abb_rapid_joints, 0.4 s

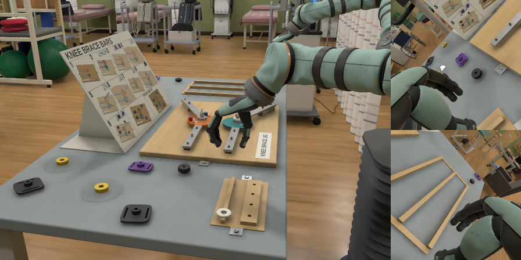R joints 60 124 -53 110 120 -45 24, 493 -480 121, 0 0 -100, 100 0 0, 42, tips 13 12 105, 18 67 105, 3 67 105. L joints 92 98 -70 113 95 -66 63, 574 350 106, 2 0 -100, -100 0 -2, 38, tips 12 -14 105, 20 -65 106, 6 -65 106. Torso joints 118. Base. Camera 482 1092 432, 21 -90 -37, -98 -22 -1
T_ROB_R: MoveAbsJ [59.9,124.3,-52.8,110.2,119.9,-44.9,23.8], vmax, fine, tool0;
T_ROB_R: g_MoveTo 42.0;
T_ROB_R: Set_thumb [12.6,12.1,104.7];
T_ROB_R: Set_index [17.8,66.7,105.4];
T_ROB_R: Set_middle [3.2,66.8,105.1];
T_ROB_L: MoveAbsJ [91.7,98.1,-70.2,112.7,94.7,-65.8,63.4], vmax, fine, tool0;
T_ROB_L: g_MoveTo 38.2;
T_ROB_L: Set_thumb [12.2,-13.9,104.7];
T_ROB_L: Set_index [19.6,-64.8,105.7];
T_ROB_L: Set_middle [5.7,-64.7,105.5];
Set_torso [118.4];
Set_base [0.0,0.0,0.0];

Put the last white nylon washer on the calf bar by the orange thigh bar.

T_ROB_R: MoveAbsJ [59.9,124.2,-52.7,110.2,119.8,-45.0,23.9], vmax, fine, tool0;
T_ROB_R: g_MoveTo 42.3;
T_ROB_R: Set_thumb [12.7,12.4,104.7];
T_ROB_R: Set_index [18.2,66.1,105.4];
T_ROB_R: Set_middle [3.3,66.9,105.0];
T_ROB_L: MoveAbsJ [85.1,106.1,-70.6,102.8,104.0,-54.5,39.2], vmax, fine, tool0;
T_ROB_L: g_MoveTo 38.4;
T_ROB_L: Set_thumb [12.3,-13.7,104.7];
T_ROB_L: Set_index [19.6,-64.5,105.7];
T_ROB_L: Set_middle [5.7,-64.3,105.5];
Set_base [-0.1,0.1,0.0];
